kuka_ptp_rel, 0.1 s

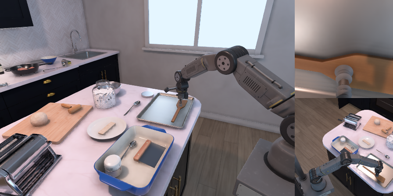R joints 11 56 -10 68 10 57 111, 639 -173 12, 0 0 -100, 73 -68 0, 0. Torso joints 537. Base. Camera 103 678 542, 63 -65 -43, -72 -69 -2

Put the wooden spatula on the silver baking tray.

GRIP(40.0)
